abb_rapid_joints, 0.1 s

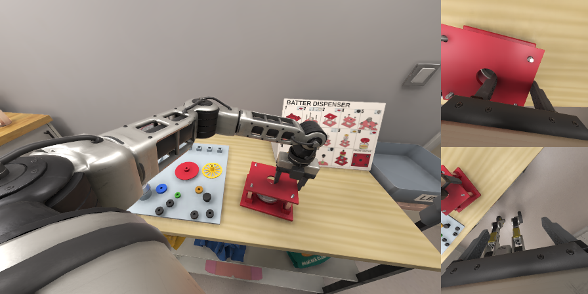R joints 116 48 -93 115 -67 97 -112, 365 -172 330, 0 0 -100, 0 -100 0, 110. L joints 81 19 -93 75 -97 82 78, 506 71 101, 1 0 -100, 35 -94 0, 65. Torso joints 466. Base. Head 39 39. Camera 107 54 530, 60 49 -63, 63 -78 0
T_ROB_R: MoveAbsJ [116.3,48.0,-93.1,115.1,-67.0,97.3,-111.8], vmax, fine, tool0;
T_ROB_R: g_MoveTo 110.0;
T_ROB_L: MoveAbsJ [81.0,19.0,-93.5,75.5,-96.9,81.6,77.6], vmax, fine, tool0;
T_ROB_L: g_MoveTo 65.2;
Set_torso [466.0];
Set_base [0.0,0.0,0.0];
Set_head [38.8,39.1];

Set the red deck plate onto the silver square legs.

T_ROB_L: MoveAbsJ [80.9,18.9,-93.5,75.3,-97.0,81.5,77.5], vmax, fine, tool0;
T_ROB_L: g_MoveTo 82.2;
